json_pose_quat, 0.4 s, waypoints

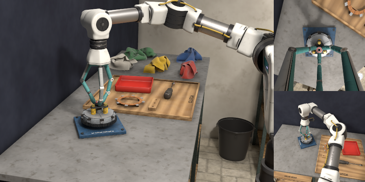R 663 6 104, 0 0 -100, -100 4 0, 21, tips 0 -18 198, 14 8 197, -14 8 197. Base. Camera 274 1241 609, 18 -92 -34, -98 -20 2
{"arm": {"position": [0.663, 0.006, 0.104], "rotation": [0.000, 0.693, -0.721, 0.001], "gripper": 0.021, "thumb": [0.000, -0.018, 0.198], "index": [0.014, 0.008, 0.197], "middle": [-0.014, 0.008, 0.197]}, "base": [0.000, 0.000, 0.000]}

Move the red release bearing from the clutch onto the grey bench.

{"arm": {"position": [0.662, 0.007, 0.098], "rotation": [-0.001, 0.692, -0.722, -0.002], "gripper": 0.035, "thumb": [0.000, -0.023, 0.200], "index": [0.021, 0.013, 0.200], "middle": [-0.021, 0.012, 0.200]}, "base": [0.000, 0.001, 0.000]}
